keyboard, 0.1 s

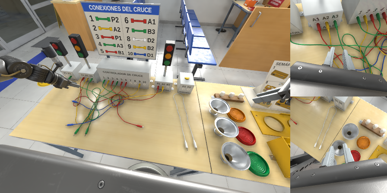R 431 321 251, -25 91 34, 81 0 59, 26. L -456 511 506, 31 83 45, 82 1 -58, 25. Base. Camera 617, 0 78 62, 100 0 0

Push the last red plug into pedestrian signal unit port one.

L> d25 f1 s14 e5
